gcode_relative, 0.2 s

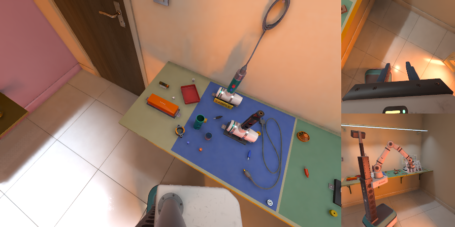R 486 -355 184, 29 3 -96, 9 -100 0, 42. Base. Head 93 63. Camera -82 211 739, -2 46 -89, 100 5 0

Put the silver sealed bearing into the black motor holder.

M100 (base) -0.5 -3.9 6.1
